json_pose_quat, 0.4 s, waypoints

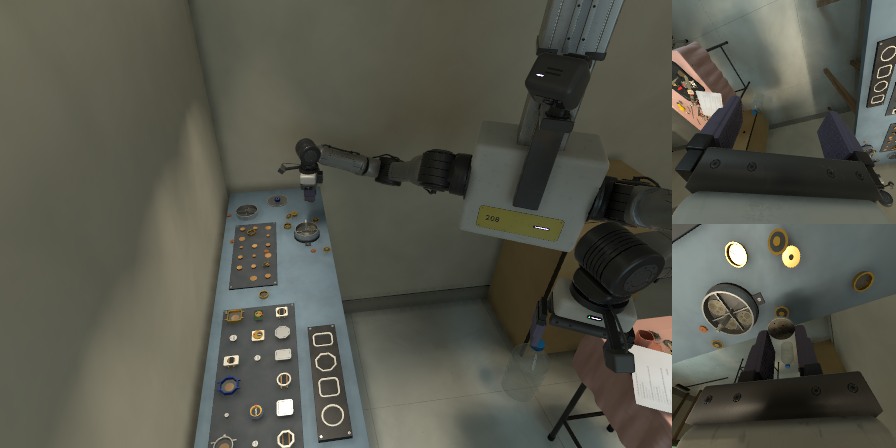R -48 -681 113, 0 0 -100, -95 -32 0, 28. L 580 62 386, 0 0 -100, 0 -100 0, 94. Camera 1078 -129 914, -74 -30 -60, -36 93 -1
{"right": {"position": [-0.048, -0.681, 0.113], "rotation": [0.001, 0.811, -0.584, -0.001], "gripper": 0.028}, "left": {"position": [0.580, 0.062, 0.386], "rotation": [0.000, -1.000, -0.001, 0.000], "gripper": 0.094}}

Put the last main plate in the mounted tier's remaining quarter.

{"right": {"position": [0.028, -0.669, 0.105], "rotation": [-0.002, 0.655, -0.755, -0.002], "gripper": 0.025}}
